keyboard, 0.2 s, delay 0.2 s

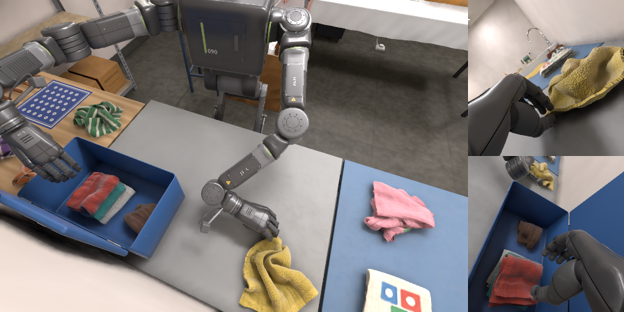R -451 502 305, -7 100 5, 78 9 -61, 53, tips 15 12 124, 21 80 126, 4 80 125, -12 81 121, -27 83 110. L 102 714 163, 49 83 -26, -73 55 39, 6, tips 15 -37 124, 21 -57 125, 4 -59 125, -12 -56 122, -28 -56 110. Base. Camera 1514, 0 84 54, 100 0 0

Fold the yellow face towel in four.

L> x6 thumb 0 -1 0 index 0 3 -1 middle 0 3 0 ring 0 3 0 little 0 2 1
